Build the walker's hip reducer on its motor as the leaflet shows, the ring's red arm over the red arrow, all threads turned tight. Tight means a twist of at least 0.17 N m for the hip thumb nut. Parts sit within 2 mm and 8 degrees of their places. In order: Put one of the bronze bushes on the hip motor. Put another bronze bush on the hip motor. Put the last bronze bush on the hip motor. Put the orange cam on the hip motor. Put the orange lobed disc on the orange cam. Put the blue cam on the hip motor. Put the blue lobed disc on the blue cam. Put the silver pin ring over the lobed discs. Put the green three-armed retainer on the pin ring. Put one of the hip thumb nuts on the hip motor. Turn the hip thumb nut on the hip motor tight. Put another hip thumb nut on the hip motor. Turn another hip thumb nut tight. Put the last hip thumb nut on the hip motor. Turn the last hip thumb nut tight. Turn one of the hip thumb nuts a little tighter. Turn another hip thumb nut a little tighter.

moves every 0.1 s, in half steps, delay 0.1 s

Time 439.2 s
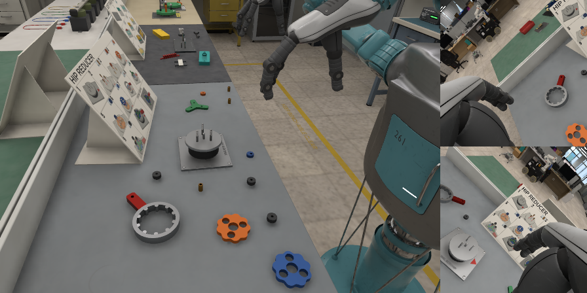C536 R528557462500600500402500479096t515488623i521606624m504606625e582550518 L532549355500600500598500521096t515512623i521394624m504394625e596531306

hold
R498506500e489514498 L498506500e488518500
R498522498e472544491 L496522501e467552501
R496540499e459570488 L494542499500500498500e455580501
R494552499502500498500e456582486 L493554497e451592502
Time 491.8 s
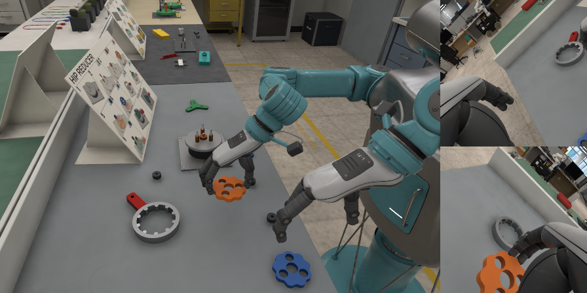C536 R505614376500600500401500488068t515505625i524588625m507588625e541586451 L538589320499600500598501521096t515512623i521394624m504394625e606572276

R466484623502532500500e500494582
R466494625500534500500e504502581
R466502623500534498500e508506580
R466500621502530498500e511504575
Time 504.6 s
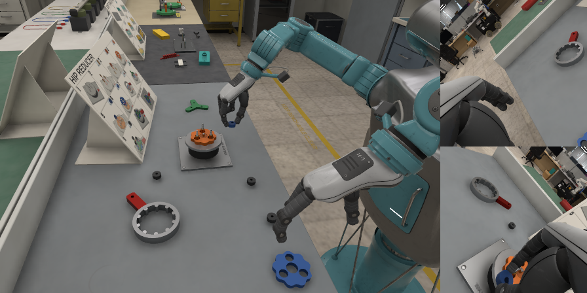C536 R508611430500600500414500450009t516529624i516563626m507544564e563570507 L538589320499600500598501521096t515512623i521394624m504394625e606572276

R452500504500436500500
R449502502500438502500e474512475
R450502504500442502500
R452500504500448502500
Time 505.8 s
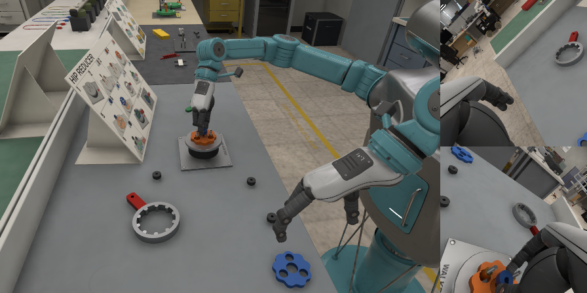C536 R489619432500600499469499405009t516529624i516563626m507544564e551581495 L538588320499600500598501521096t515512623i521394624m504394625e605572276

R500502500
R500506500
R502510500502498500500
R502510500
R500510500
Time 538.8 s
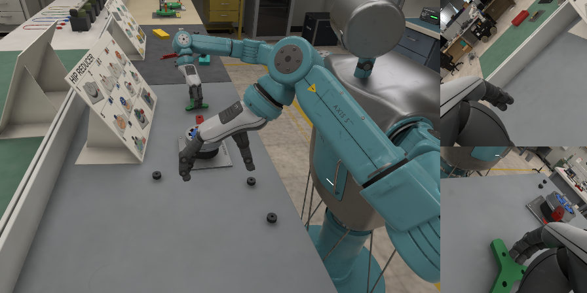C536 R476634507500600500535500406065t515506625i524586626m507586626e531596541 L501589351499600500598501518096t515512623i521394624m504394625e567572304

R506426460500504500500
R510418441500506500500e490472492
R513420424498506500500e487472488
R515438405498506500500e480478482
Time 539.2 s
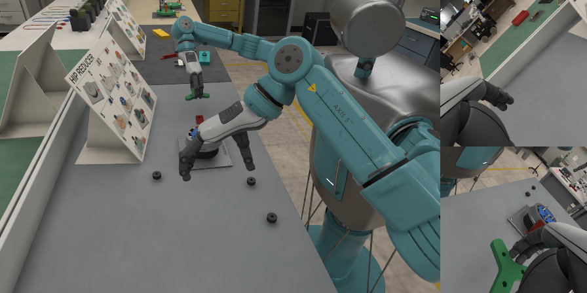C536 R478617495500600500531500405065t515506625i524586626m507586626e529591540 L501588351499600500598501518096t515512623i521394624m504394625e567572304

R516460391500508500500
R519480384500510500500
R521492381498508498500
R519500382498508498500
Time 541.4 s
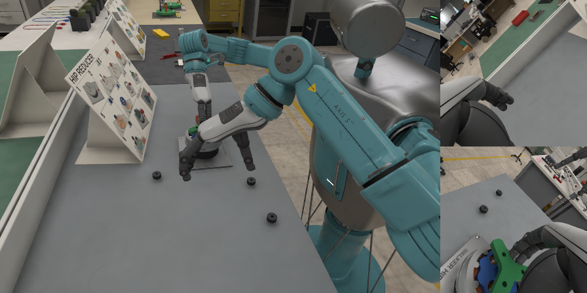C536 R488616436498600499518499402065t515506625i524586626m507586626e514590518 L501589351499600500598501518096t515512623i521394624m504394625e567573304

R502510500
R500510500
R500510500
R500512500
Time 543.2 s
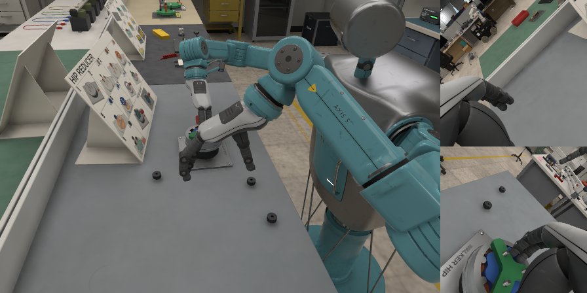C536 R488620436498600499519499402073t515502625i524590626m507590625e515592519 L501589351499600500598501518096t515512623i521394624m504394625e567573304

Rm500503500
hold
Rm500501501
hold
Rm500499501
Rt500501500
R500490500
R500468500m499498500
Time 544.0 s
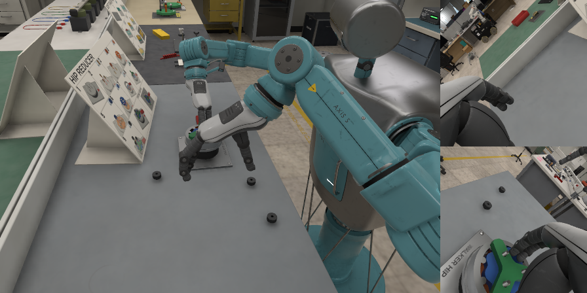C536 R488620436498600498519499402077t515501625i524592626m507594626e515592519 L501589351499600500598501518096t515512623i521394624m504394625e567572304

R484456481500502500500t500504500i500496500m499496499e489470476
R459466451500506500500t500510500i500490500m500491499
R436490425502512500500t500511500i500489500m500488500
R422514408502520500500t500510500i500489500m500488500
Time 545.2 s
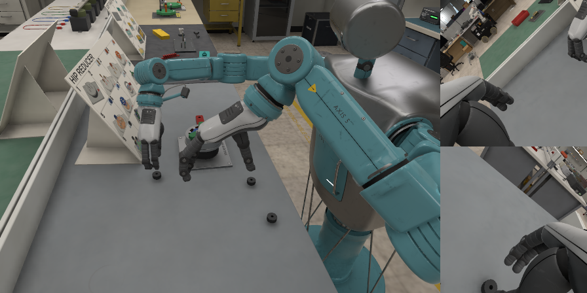C536 R459627400500600501495501400033t515523624i524570625m506570625e508589471 L501589351499600500598501518096t515512623i521394624m504394625e567573304

Rm500501500
Ri500501500
hold
R500512500
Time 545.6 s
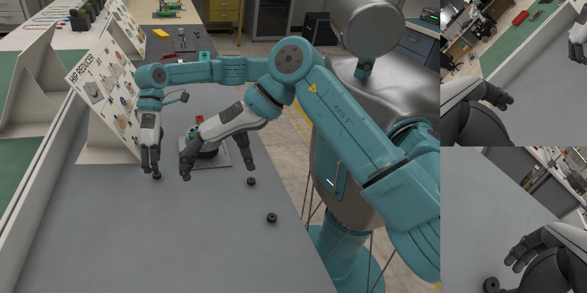C536 R458627400500600501495501400034t515523624i524571626m506571625e508589472 L501589351499600500598501518096t515512623i521394624m504394625e567573304

R500532500498500500500e500512508
R500542500e498518511
R500540500e499520506
R500532500
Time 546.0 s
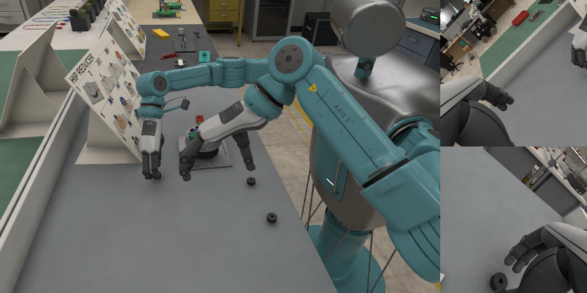C536 R459635400500600500495500400034t515523624i524571626m506571625e508593473 L501589351499600500598501518096t515512623i521394624m504394625e567573304

R500514502
hold
hold
Rt500504500i500494500m500496500
hold
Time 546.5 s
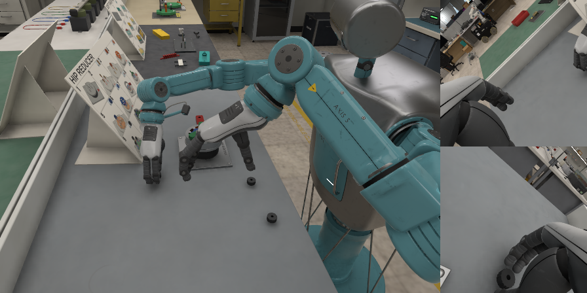C536 R459637400500600500495500400034t515523624i524571626m506571625e508594474 L501589351499600500598501518096t515512623i521394624m504394625e567572304

Rt500504500i500494499m500496500
Rt500503500i500494499m500496500
Rt500503500i500495500m500496500
Rt500503500m500496500
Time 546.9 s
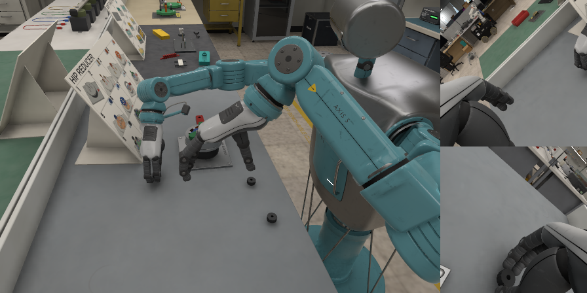C536 R459637400500600500495500400022t515527624i524563625m506566625e508594474 L501589351499600500598501518096t515512623i521394624m504394625e567572304

Rt500504500i500496500m500496500
Rt500499500i500501500m500496500
Ri500501500m500496500
Rt500501500i500499500m500501500
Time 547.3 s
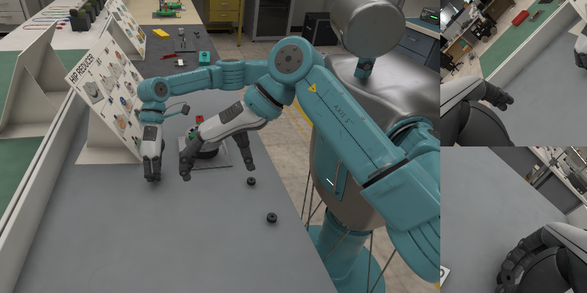C536 R459637400500600500495500400019t515528624i524562626m506561625e508594474 L501589351499600500598501518096t515512623i521394624m504394625e567572304

Rt500507499i500496499m500500499
hold
Rt500505499i499497499m500498499
Rt501504499i499497499
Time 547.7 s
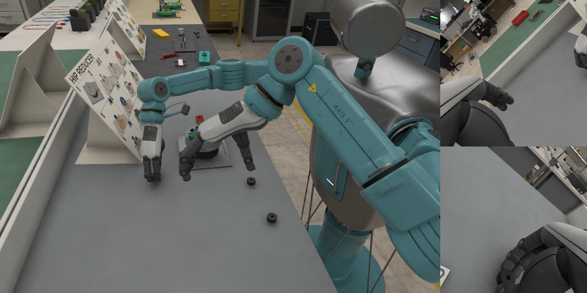C536 R459637400500600500495500400017t515530624i524561625m506562625e508594474 L501589351499600500598501518096t515512623i521394624m504394625e567572304

Ri499496499m500497499
Rt501505499
hold
R500488500t501506499
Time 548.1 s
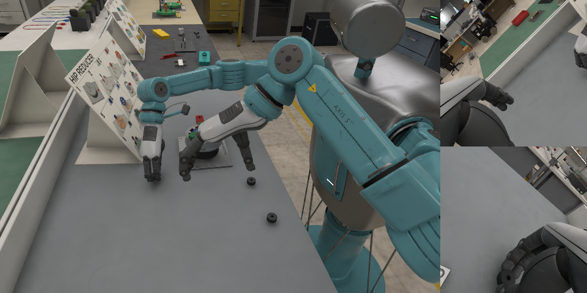C536 R459637400500600500495500400017t515529624i524561625m506561625e508594474 L501589351499600500598501518096t515512623i521394624m504394625e567572304

R500468500
R505440505
R513418512
R520410520500496500500
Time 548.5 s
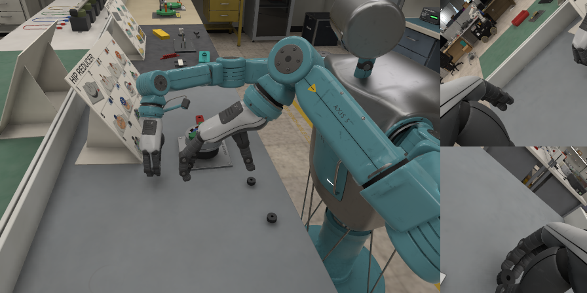C536 R459628401500600500495500400016t515529624i524561625m506561625e508589475 L501589351499600500598501518096t515512623i521394624m504394625e567572304

R526416527500490498500
R529434531500478498500
R531454532500464500500t502507498i499496499e500476512
R534472536500450500500t502508498e501482506
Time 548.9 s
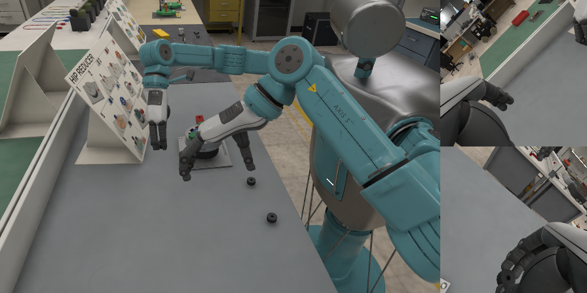C536 R465612407500600499506499400016t515529624i524561625m506561625e508582480 L501589351499600500598501518096t515512623i521394624m504394625e567572304

R537484541502442500500i499495499
R539494543502438498500m500497499
R541498543502436498500
R541500543500438498500
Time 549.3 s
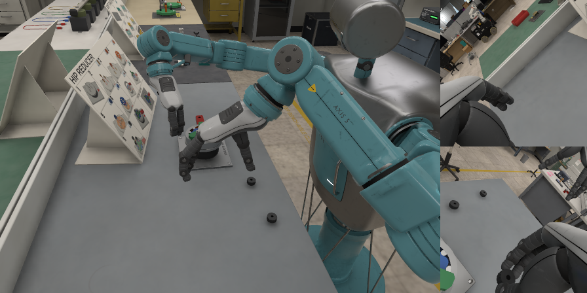C536 R473608416500600500547500412016t516530624i524561626m506561625e508581481 L501589351499600500598501518096t515512623i521394624m504394625e567573304

R542502545500440500500
R539504543502448500500e499494516
R536506538502458498500e500492522
R528516529502472498500
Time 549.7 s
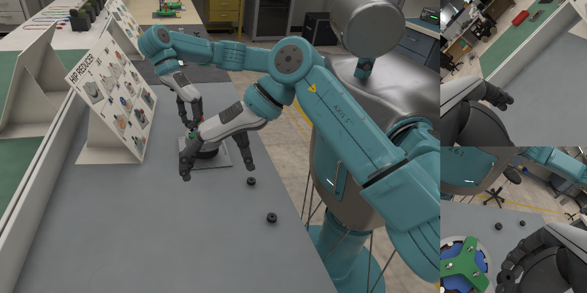C536 R481608425500600500579500438016t516530624i524561626m506561625e508581484 L501589351499600500598501518096t515512623i521394624m504394625e567573304

R515530515
R505528505
hold
R502504500500498500500
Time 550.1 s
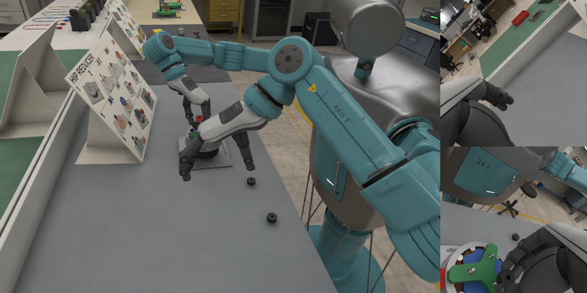C536 R484613428500600500584500445016t516530624i524561626m506561625e507584487 L501589351499600500598501518096t515512623i521394624m504394625e567573304

hold
R500500500500500500500
R500502500
R500504500
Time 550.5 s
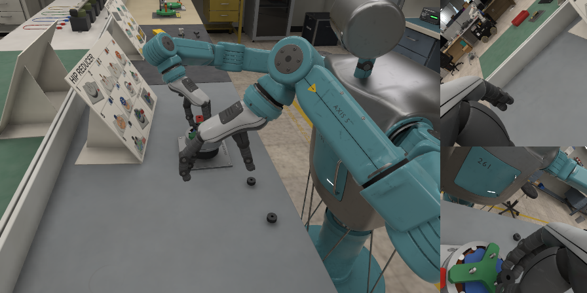C536 R484613428500600500584500446016t516530624i524561626m506561625e507585487 L501589351499600500598501518096t515512623i521394624m504394625e567572304

R500508500
R498508500
R500508500
R500510500
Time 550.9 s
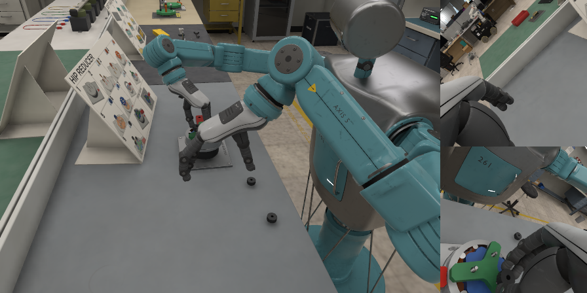C536 R484615428500600500584500446016t516530624i524561626m506561625e507585487 L501589351499600500598501518096t515512623i521394624m504394625e567573304

hold
hold
R500502500t500507498i499495498m500498500
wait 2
R498502500500548502500t500510498i499494498m500497499
R498504500500598502500e511510604
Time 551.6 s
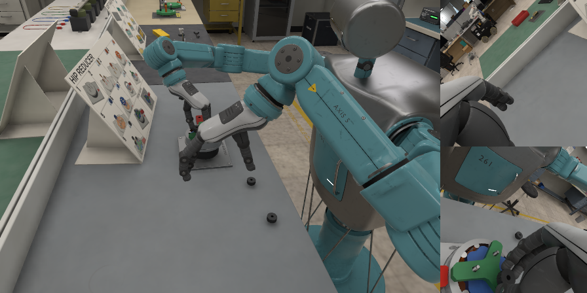C536 R484616428500600500582500442016t515530624i524560625m507560625e507587492 L501589351499600500598501518096t515512623i521394624m504394625e567573304

R498502502500618500500
R498502502498618498500
R498502502498612500500t502509497m499495498e530482586
R500502502498606500500
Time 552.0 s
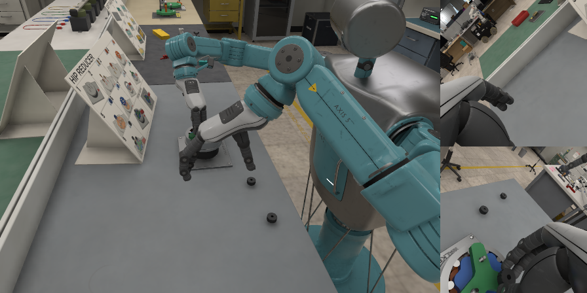C536 R484616428500600501521501402015t514531624i524561625m507561625e511587509 L501589351499600500598501518096t515512623i521394624m504394625e567572304

R500502500498604500500
R500502500498602500500
R500502502498602500500
R500502502498606500500e496456470
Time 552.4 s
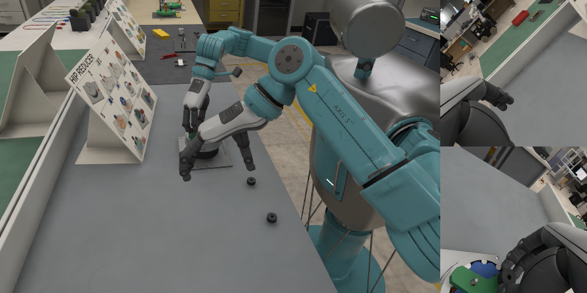C536 R484616428500600501439501420015t514531624i524561625m506561625e515578517 L501588351499600500598501518096t515512623i521394624m504394625e567573304

R500502500500608500500t503509498
R500502500500612500500
R500502500500616500500
R502502500500618500500e490456392
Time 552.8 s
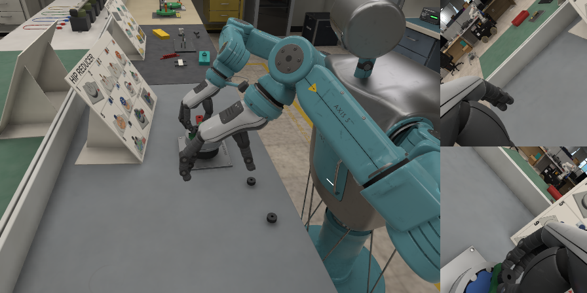C536 R484616429500600500401500489015t515530624i524561625m506560625e512571502 L501589351499600500598501518096t515512623i521394624m504394625e567572304

R502504500502618500500e512424387 Le500498500
R502502500502618500500e528416386
R502500500500606500500e527444401
R500502500500562500500
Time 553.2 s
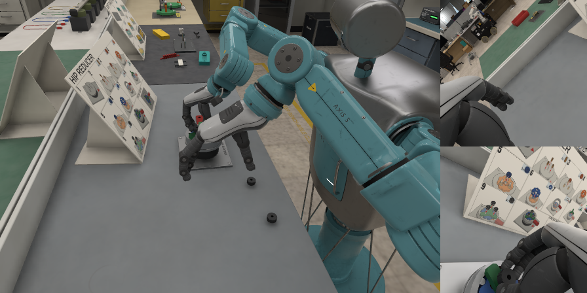C536 R485616429500600500421500561015t515530624i524560625m506560625e514559485 L501588351499600500598501518096t515512623i521394624m504394625e567572304

hold
hold
hold
Rt501506499i499496499m500498499
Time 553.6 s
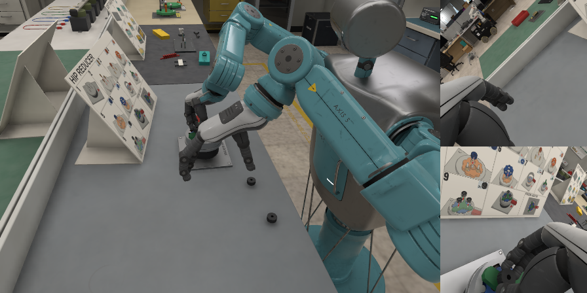C536 R484616429500600500440500580017t515529624i524561626m506561625e516556478 L501589351499600500598501518096t515512623i521394624m504394625e567572304

Rt500501500i500499500m500499500
Rt500499500i500501500m500501500
Rt500499500i500502500m500502500
Rt500498500i500502500m500502500
Rt500498500i500503500m500503500
Rt500497500i500503500m500503500
Rt500499500i500504500m500504500
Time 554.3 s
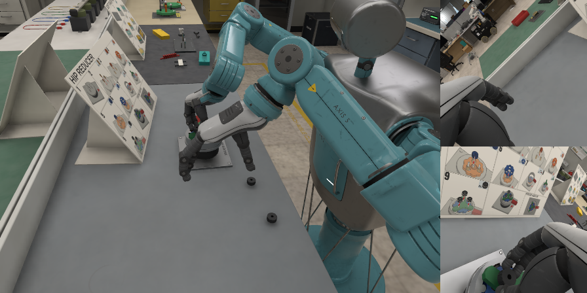C536 R485616429500600500440500580021t515527624i524563626m506563625e516556478 L501589351499600500598501518096t515512623i521394624m504394625e567572304

hold
hold
R500498500500486500500
R500496500500442500500e504486542
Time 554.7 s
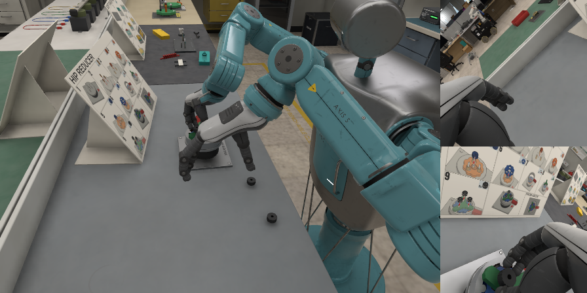C536 R485616429500600500440500580026t515526624i524567626m506567625e516556478 L501589351499600500598501518096t515512623i521394624m504394625e567572304

R500496500500402500500
R500496502500386500500
R500498500498384498500e506514609
R500500500498382498500
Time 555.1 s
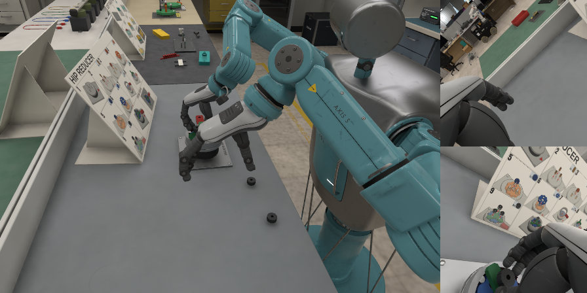C536 R484616429500600501405500531026t515526624i524567626m506567625e516555492 L501588351499600500598501518096t515512623i521394624m504394625e567573304

R500500500498384500500
R498502500500390500500e511542585
R498500500500396500500
R498498500498402498500
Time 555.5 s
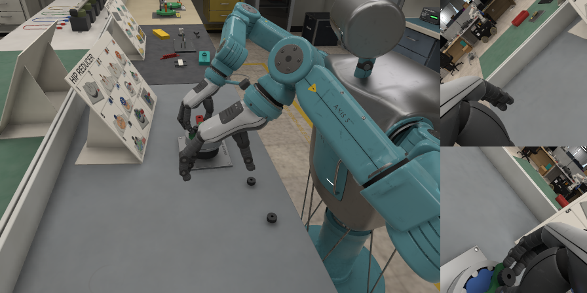C536 R485616429500600501419501441026t515526624i524567626m506567625e518565516 L501589351499600500598501518096t515512623i521394624m504394625e567573304

R498500500498406498500
R498500498498406498500
R498500498500404500500
R498502498500400500500
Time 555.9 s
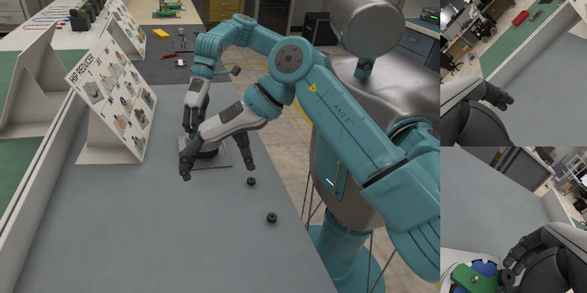C536 R484616429500600500477500403026t515526624i524567626m506567625e515576517 L501588351499600500598501518096t515512623i521394624m504394625e567573304

R500502500500392500500
R500502500500386500500
R500500498500382500500e471510389
R502500498502390500500t501504500i499496500m501498500
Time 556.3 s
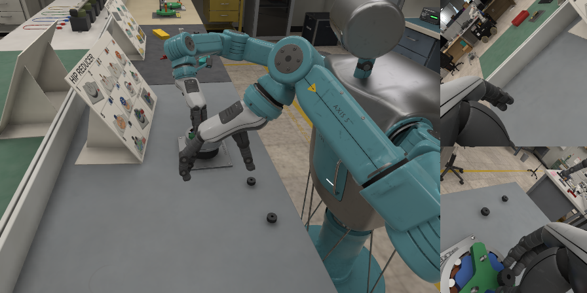C536 R484616429500600499554500416026t515526624i524567626m506567625e509582499 L501589351499600500598501518096t515512623i521394624m504394625e567573304

R502498498502430502500t501505500i499495500m501495500
R500500500502474502500t500502500i500498500m500498500
Rt500505499i500499499
Rt501509498i500497499m500499499
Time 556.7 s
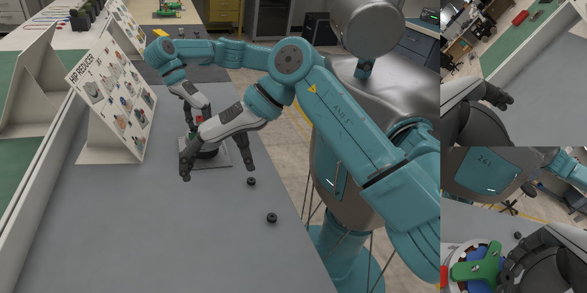C536 R484616428500600499584499445020t515529625i524564626m506564625e508582489 L501588351499600500598501518096t515512623i521394624m504394625e567573305

Rt501513496i499495498m500496498
R502500500500508500500
R502500500500548500500t501514496i499493498m500495498
R500500500500592500500e513496595
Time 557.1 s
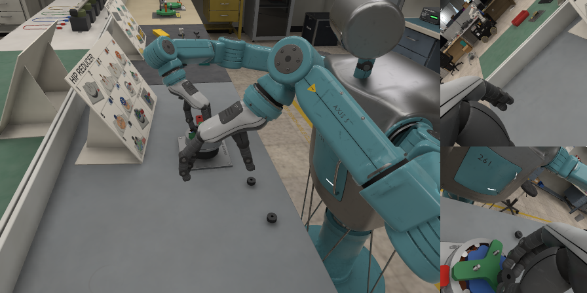C536 R484616428500600500580500440016t515531624i524562625m506563624e508582494 L501589351499600500598501518096t515512623i521394624m504394625e567573304

R500500500500614500500
R500500500500616500500t502514496e533478601
R500500500498610500500m499495498
R500500500498602500500e534452556
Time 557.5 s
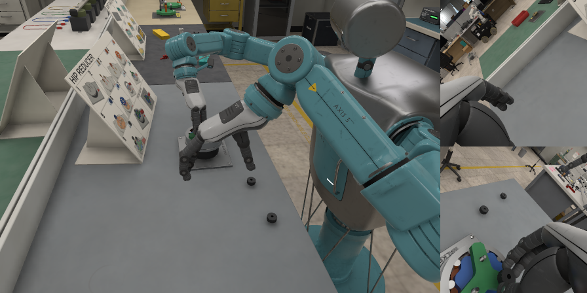C536 R484616429500600501521502402016t514532624i524562625m507563624e512579511 L501589351499600500598501518096t515512623i521394624m504394625e567573304

R500500500498598500500
R500500498498596500500
R500500498498596498500e517442492
R500500498498596498500
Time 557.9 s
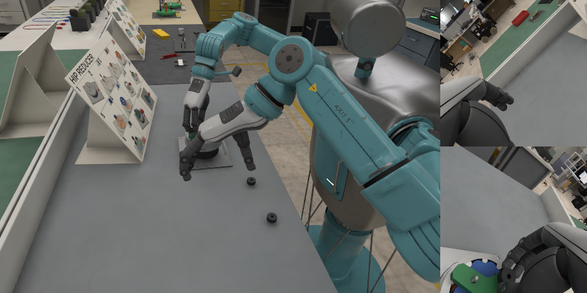C536 R485616429500600501443501418015t515532624i524562625m506562624e519566518 L501588351499600500598501518096t515512623i521394624m504394625e567573304

R500500498498598500500
R498500500500604500500
R498500500500614500500e491456406
R498500498500618500500
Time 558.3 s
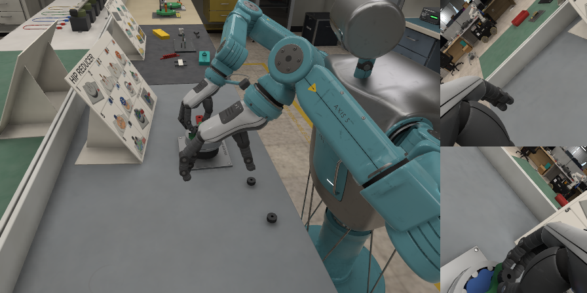C536 R485616429501600500402501478015t515532624i524562625m506562624e518556504 L501588351499600500598501518096t515512623i521394624m504394625e567572304

R498500500502618502500e501464384
R498500500502620500500
R498500500502618500500e502496391
R500500500500584500500
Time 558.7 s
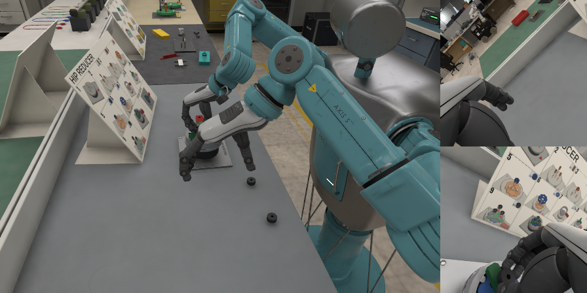C536 R485616428500600500421500561015t514532624i524562625m506562624e518552481 L501589351499600500598501518096t515512623i521394624m504394625e567572304

R500500500502538500500
R500500502
R500500502500502500500
Rt503515495m500497499
